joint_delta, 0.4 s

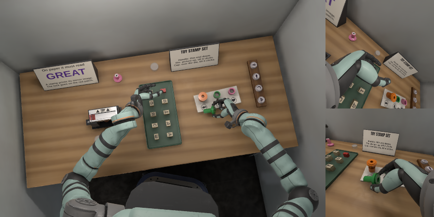R joints 31 41 -44 92 71 -44 53, 483 -104 849, -16 61 -78, 98 16 -8, 19, tips 13 17 105, 13 61 106, 6 37 59. L joints 13 24 -20 117 35 -72 150, 502 128 957, 56 -79 -26, -53 -58 62, 29, tips 13 -11 104, 13 -68 105, 5 -37 63. Torso joints 312. Base. Camera 163 25 2205, 21 5 -98, 17 -99 -2

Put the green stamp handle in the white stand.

R567482476538365318664485t500506499i500492498m500500496 L524547509481505379484501t500500500i500500500m500500500
